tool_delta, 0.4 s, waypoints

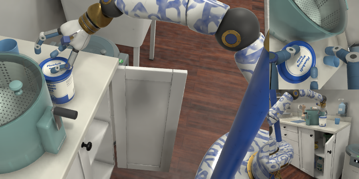R -247 591 675, -77 62 -16, -46 -35 82, 60, tips 0 -43 146, 31 18 145, -31 18 145. Camera 1654, 0 73 68, 100 -1 0

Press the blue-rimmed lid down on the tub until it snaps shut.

R492493508500500500511t500499501i507504501m493505501
